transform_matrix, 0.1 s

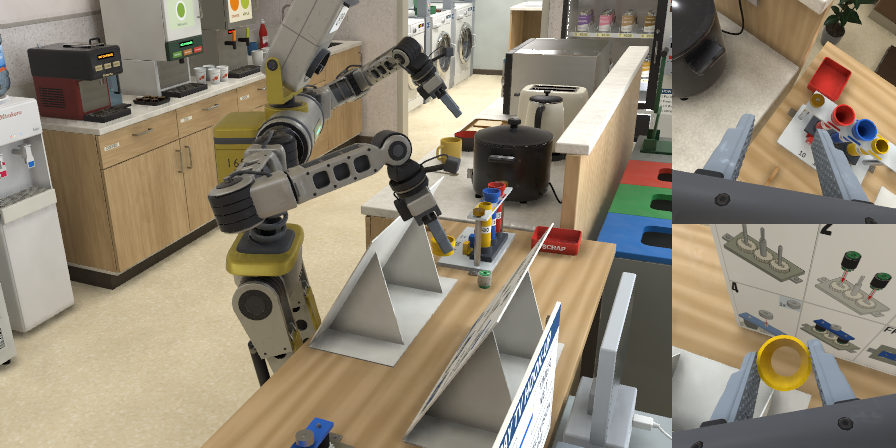R 393 -404 262, 46 7 -88, 15 -99 0, 43. L 452 303 346, 64 4 -77, 6 -100 0, 53. Base. Camera 334 -1671 804, -10 92 -37, 99 10 -4
right matrix: 0.874 0.153 0.461 0.393 0.135 -0.988 0.070 -0.404 0.466 0.001 -0.885 0.262; gripper: 0.043
left matrix: 0.770 0.060 0.636 0.452 0.047 -0.998 0.038 0.303 0.637 0.001 -0.771 0.346; gripper: 0.053
base: 0.000 0.000 0.000

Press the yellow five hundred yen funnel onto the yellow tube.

right matrix: 0.864 0.213 0.456 0.417 0.189 -0.977 0.098 -0.349 0.466 0.001 -0.885 0.273; gripper: 0.033
left matrix: 0.769 0.060 0.636 0.452 0.047 -0.998 0.037 0.303 0.637 0.002 -0.771 0.347
